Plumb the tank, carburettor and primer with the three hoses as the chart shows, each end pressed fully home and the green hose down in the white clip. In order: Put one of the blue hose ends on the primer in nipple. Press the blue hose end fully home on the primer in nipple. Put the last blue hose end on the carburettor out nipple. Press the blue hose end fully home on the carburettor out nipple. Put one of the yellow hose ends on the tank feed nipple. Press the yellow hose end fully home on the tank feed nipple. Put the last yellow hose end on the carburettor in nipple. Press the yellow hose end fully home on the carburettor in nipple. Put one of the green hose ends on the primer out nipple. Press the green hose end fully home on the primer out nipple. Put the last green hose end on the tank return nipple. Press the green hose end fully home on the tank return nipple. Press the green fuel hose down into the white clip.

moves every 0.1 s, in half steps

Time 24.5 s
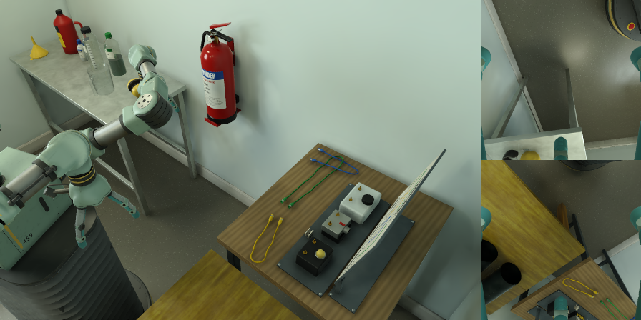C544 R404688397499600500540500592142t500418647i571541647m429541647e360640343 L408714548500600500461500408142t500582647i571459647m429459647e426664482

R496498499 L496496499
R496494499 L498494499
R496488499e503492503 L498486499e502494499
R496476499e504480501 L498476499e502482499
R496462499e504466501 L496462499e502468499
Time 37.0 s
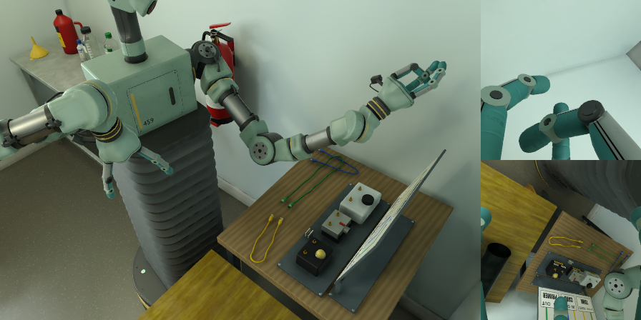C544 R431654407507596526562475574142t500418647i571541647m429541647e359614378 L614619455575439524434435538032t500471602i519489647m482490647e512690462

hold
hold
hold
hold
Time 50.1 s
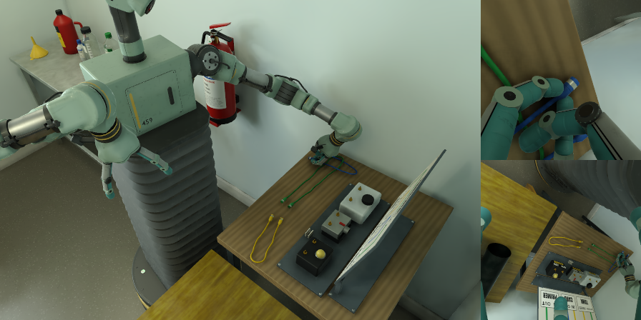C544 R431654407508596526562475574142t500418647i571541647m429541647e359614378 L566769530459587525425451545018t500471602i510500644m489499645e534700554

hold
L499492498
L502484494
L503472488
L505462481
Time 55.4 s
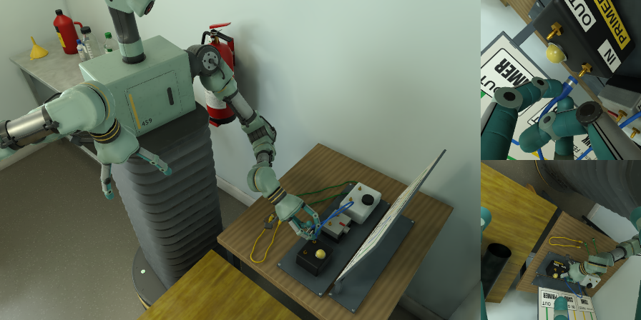C544 R430654407508596526562475574142t500418647i571541647m429541647e359614378 L548746421568550446474585546017t500471602i510499644m489499645e511727523

L500510506505500491500
L499510504
L499512502
L499512502
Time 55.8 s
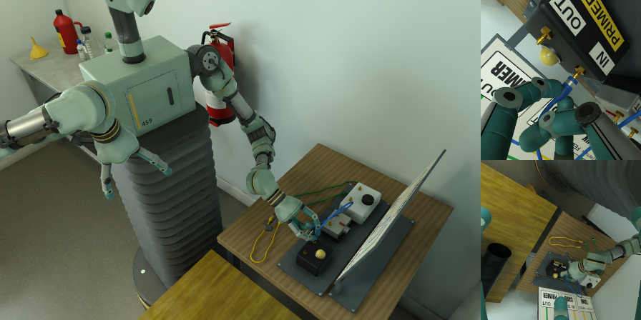C544 R430654407508596526562475574142t500418647i571541647m429541647e359614378 L548748421569549447476585547017t500471602i510499644m488499645e510728523

L498510501
L497510503
hold
hold
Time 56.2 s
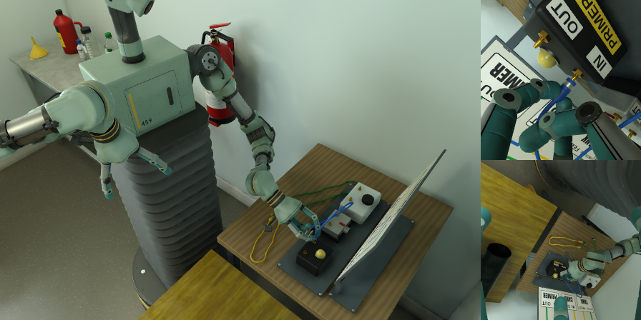C544 R430654407508596526562475574142t500418647i571541647m429541647e359614378 L548749422569549446476585547018t500471602i509497645m488497646e510728523

hold
L499508502
L497510503
L495514503
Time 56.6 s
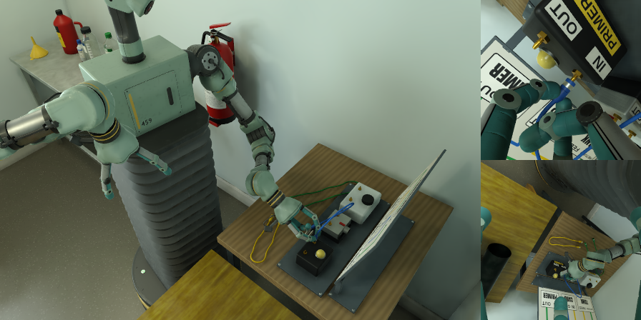C544 R430654407508596526562475574142t500418647i571541647m429541647e359614378 L547749422569548446476585547019t500471602i509496645m487496646e509728523

L495516505
hold
hold
hold
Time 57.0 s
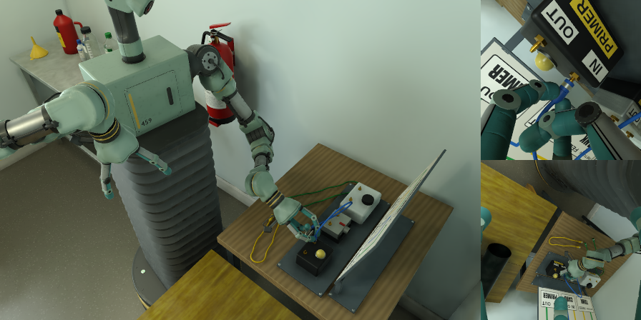C544 R430654407508596526562475574142t500418647i571541647m429541647e359614378 L547750422569548446477585546019t500471602i508495645m487495646e509728523

L497512503
L497514503
L495518503
L495522505
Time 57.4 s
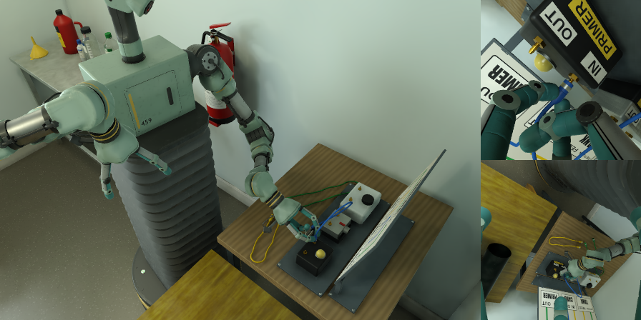C544 R430654407508596526562475574142t500418647i571541647m429541647e359614378 L547751422570548446477586546020t500471602i508494645m486494647e509728524

L495524505
L495524505
L497522503m519509489
Li488510492m520510489
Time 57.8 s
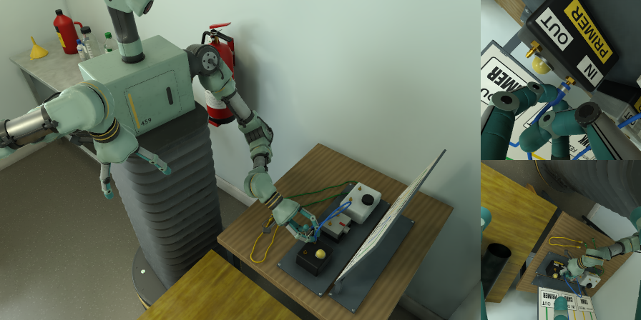C544 R430654407508596526562475574142t500418647i571541647m429541647e359614378 L546753422569548446477585546020t500471602i507493645m486493647e508729524

hold
Li489508493m516503493
Lm515501493
hold
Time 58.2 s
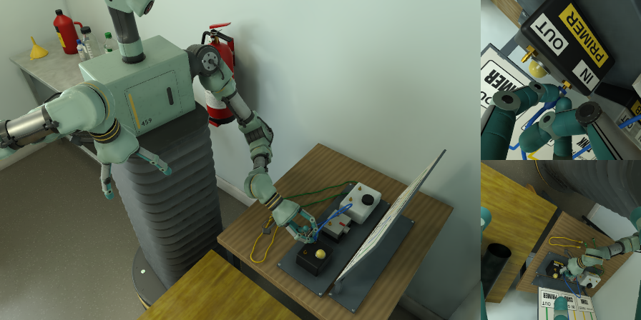C544 R430654407508596526562475574142t500418647i571541647m429541647e359614378 L546753422569548446477585547018t500471602i507493644m488497645e508729524

L499504502
L502500501
L504492499
L505484497
L507480498
